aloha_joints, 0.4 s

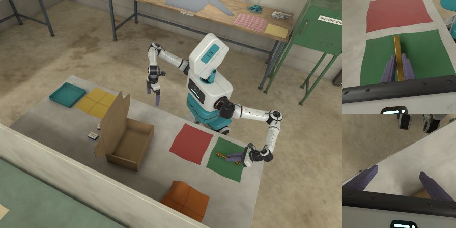R joints 120 36 -96 101 -64 97 -114, 417 -143 143, 0 0 -100, 0 100 0, 128. L joints 89 145 -93 111 -46 86 -91, 153 469 27, 41 -58 -71, -82 -58 0, 18. Torso joints 224. Base. Camera 941 905 1327, -36 -55 -75, -87 48 7
[1.558, 2.527, -1.629, 1.944, -0.799, 1.501, -1.591, 0.14, 2.099, 0.626, -1.680, 1.769, -1.112, 1.685, -1.995, 1.00, 0.224, 0.000, 0.000, 0.000]

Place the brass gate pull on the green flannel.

[1.558, 2.526, -1.629, 1.943, -0.798, 1.502, -1.592, 0.43, 2.099, 0.626, -1.680, 1.769, -1.112, 1.685, -1.995, 1.00, 0.224, 0.000, 0.000, 0.000]
